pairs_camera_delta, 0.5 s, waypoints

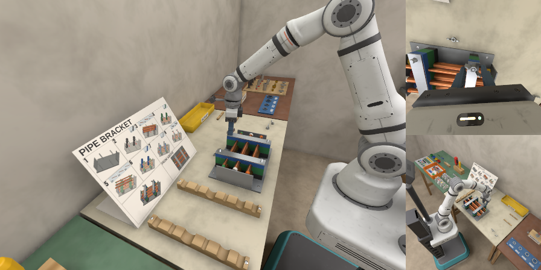R 129 -22 851, 3 84 54, 20 -54 82, 35. Base. Camera 558, -4 -84 -54

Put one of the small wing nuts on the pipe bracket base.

position x=-2 y=-16 z=-12 rotation rx=+0.0 ry=+0.2 rz=+0.1 grip=+6 | base forward=+0 left=+0 turn_left=+0.0
